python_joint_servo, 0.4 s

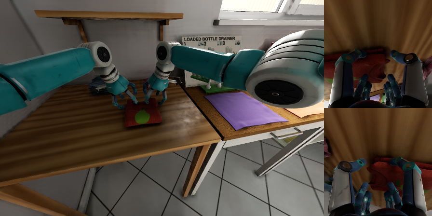R joints 53 7 -30 52 39 -72 -106, 601 -61 807, 25 28 -93, -74 68 1, 72, tips 0 -43 123, 43 0 123, 0 43 123, -43 0 123. L joints 53 4 -26 51 35 -73 -106, 600 50 809, 25 -28 -93, 73 68 -1, 72, tips 0 43 124, 42 0 123, 0 -42 123, -42 0 123. Torso joints 470. Base. Head -11 37. Camera 162 -17 1077, 78 -16 -61, -20 -98 0
right.servo_j([0.925, 0.125, -0.522, 0.910, 0.675, -1.257, -1.842])
right.gripper.move(0.072)
right.move_thumb(0.000, -0.043, 0.123)
right.move_index(0.043, 0.000, 0.123)
right.move_middle(0.000, 0.043, 0.123)
right.move_ring(-0.043, 0.000, 0.123)
left.servo_j([0.927, 0.074, -0.457, 0.887, 0.605, -1.276, -1.850])
left.gripper.move(0.072)
left.move_thumb(0.000, 0.043, 0.124)
left.move_index(0.042, 0.000, 0.123)
left.move_middle(0.000, -0.042, 0.123)
left.move_ring(-0.042, 0.000, 0.123)
torso.move(0.470)
base.move(0.000, 0.000, 0.000)
head.move(-0.200, 0.649)

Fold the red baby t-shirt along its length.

right.servo_j([0.929, 0.127, -0.525, 0.930, 0.672, -1.290, -1.821])
right.gripper.move(0.074)
right.move_thumb(0.000, -0.044, 0.123)
right.move_index(0.044, 0.000, 0.123)
right.move_middle(0.000, 0.044, 0.123)
left.servo_j([0.928, 0.082, -0.456, 0.909, 0.608, -1.305, -1.843])
left.gripper.move(0.074)
left.move_index(0.044, 0.000, 0.123)
left.move_middle(0.000, -0.044, 0.123)
left.move_ring(-0.044, 0.000, 0.123)
